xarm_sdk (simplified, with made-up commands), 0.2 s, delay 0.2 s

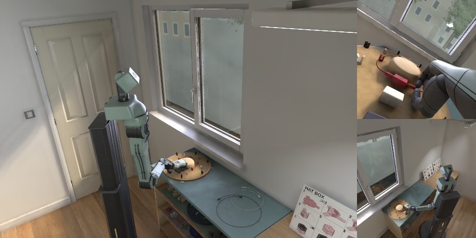R 298 506 28, 27 28 -92, 79 47 38, 0, tips 23 45 126, 25 67 128, 8 52 85, -13 48 76. Base. Camera 434 -1442 1381, -7 91 -41, 100 4 -6
arm.set_servo_cartesian([298.1, 506.0, 27.8, 157.6, -5.6, 123.1])
arm.set_gripper_position(0)
arm.move_thumb(23.3, 45.4, 126.4)
arm.move_index(25.3, 67.3, 127.7)
arm.move_middle(7.9, 52.2, 85.0)
arm.move_ring(-13.4, 48.0, 75.7)
base.move(0.0, 0.0, 0.0)

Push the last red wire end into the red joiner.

arm.set_servo_cartesian([303.2, 501.4, 23.1, 162.9, -5.0, 114.3])
arm.move_thumb(22.7, 44.4, 128.5)
arm.move_index(24.8, 69.4, 130.7)
arm.move_middle(8.0, 52.2, 78.5)
arm.move_ring(-13.4, 49.3, 70.9)
